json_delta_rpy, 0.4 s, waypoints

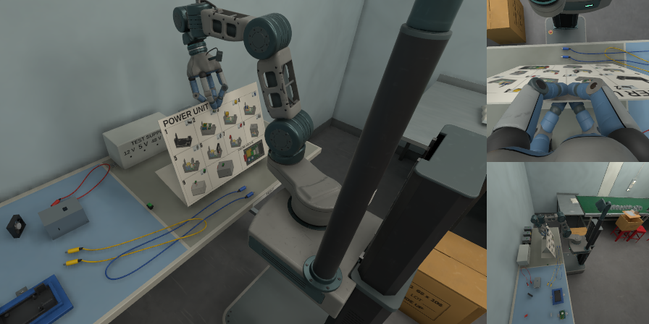R 489 -3 305, -43 2 -90, 67 68 -30, 4, tips 0 -11 156, 11 0 157, 0 12 157, -12 0 156. Base. Camera -137 555 735, 51 -59 -63, -73 -68 5

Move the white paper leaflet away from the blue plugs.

{"arm": {"position": {"x": -22.5, "y": -73.1, "z": 4.5}, "rotation": {"roll": -0.3, "pitch": 0.4, "yaw": -1.7}, "grip": 0.00, "thumb": {"thumb_x": 0.0, "thumb_y": 11.2, "thumb_z": -6.7}, "index": {"index_x": -22.2, "index_y": 0.0, "index_z": -14.3}, "middle": {"middle_x": 0.0, "middle_y": -22.2, "middle_z": -13.8}, "ring": {"ring_x": 16.0, "ring_y": 0.0, "ring_z": -9.6}}}
